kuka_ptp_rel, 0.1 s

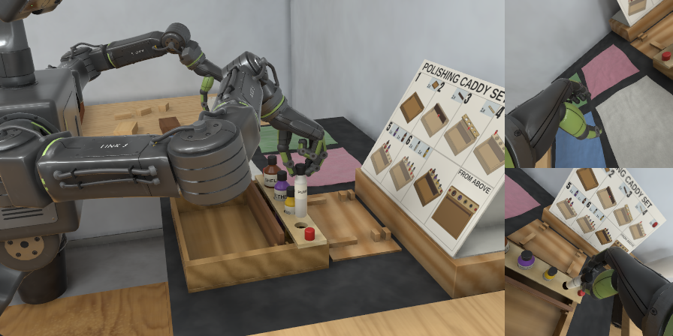R joints 98 35 -84 107 64 -85 71, 517 -92 196, 0 0 -100, 100 2 0, 13, tips 14 31 124, 24 61 125, 6 59 125, -10 43 56, -22 42 51. L joints 89 87 -75 114 -101 71 -152, 440 407 189, -1 0 -100, -100 0 1, 65, tips 15 -7 124, 21 -87 125, 4 -87 125, -13 -87 122, -28 -90 109. Torso joints 373. Base. Camera 244 -988 591, 18 91 -39, 98 -21 -5

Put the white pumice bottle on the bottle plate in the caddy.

R: PTP_REL {A1 -0.40, A2 0.02, A3 -0.16, A4 0.11, A5 -0.44, A6 0.21, A7 0.18}
R: GRIP(0.0)
L: GRIP(65.2)
